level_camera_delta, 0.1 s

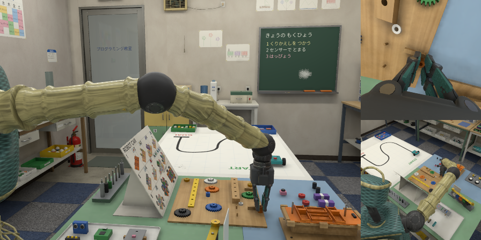R 295 529 1093, 0 100 0, 99 0 -12, 13. Base. Camera 1309, 0 18 98, 100 1 0

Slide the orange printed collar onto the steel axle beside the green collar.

R499486500500500500487 B500500500
